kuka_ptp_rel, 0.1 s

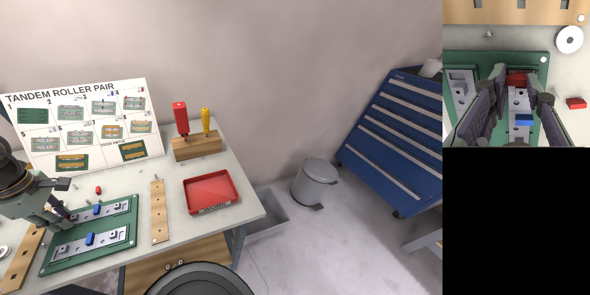R joints -101 107 84 109 -108 -90 -100, 555 319 46, 0 0 -100, 100 1 0, 25. Torso joints 601. Base. Head -18 43. Camera 235 -26 486, 70 -23 -68, -31 -95 0

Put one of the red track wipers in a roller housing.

PTP_REL {A1 0.04, A2 0.50, A3 0.51, A4 -0.03, A5 -0.31, A6 0.61, A7 0.14}
GRIP(16.3)
